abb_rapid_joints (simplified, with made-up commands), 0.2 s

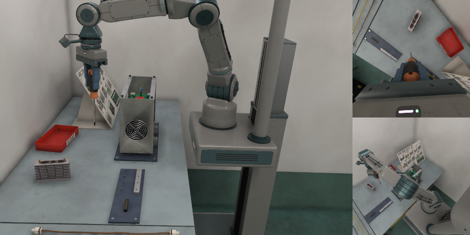R joints 116 -34 118 85 30 79 -45, 541 207 324, 0 0 -100, 70 -71 0, 31. Torso joints 505. Base. Camera 320 1250 639, -6 -92 -38, -100 4 6
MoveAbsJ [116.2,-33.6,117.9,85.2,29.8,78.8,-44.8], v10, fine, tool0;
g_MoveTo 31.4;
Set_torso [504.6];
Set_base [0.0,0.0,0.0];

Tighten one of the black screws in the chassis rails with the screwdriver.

MoveAbsJ [116.4,-30.7,118.4,83.0,26.9,81.9,-52.0], v200, fine, tool0;
g_MoveTo 22.0;
Set_base [0.1,0.0,0.0];
